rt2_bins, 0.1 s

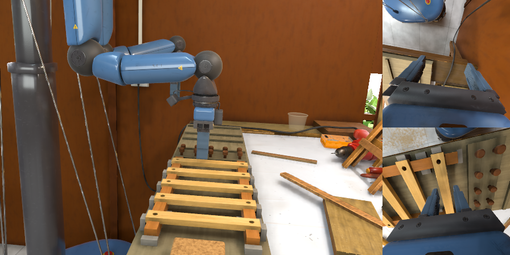R 388 -313 85, 0 0 -100, 22 98 0, 35. L 364 305 137, 0 -1 -100, 21 98 -1, 94. Base. Camera 241 -1128 349, 13 96 -24, 99 -13 4

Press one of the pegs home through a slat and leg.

0 140 138 132 128 128 128 188 128 128 128 128 128 128 1 128 128 128
